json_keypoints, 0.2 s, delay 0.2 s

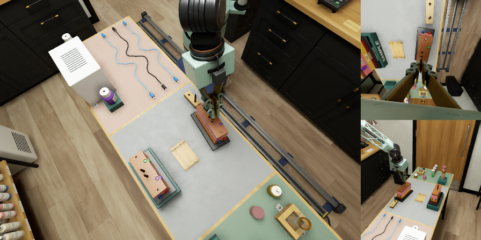R 763 125 204, 25 20 -95, -63 78 0, 6. Base. Camera 1054 95 815, -36 -12 -93, -19 98 -6
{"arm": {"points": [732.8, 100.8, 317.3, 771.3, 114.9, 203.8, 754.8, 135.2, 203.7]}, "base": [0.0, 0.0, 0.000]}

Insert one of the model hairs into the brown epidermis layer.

{"arm": {"points": [733.1, 100.3, 305.6, 769.5, 116.7, 192.0, 756.9, 132.2, 191.9]}}
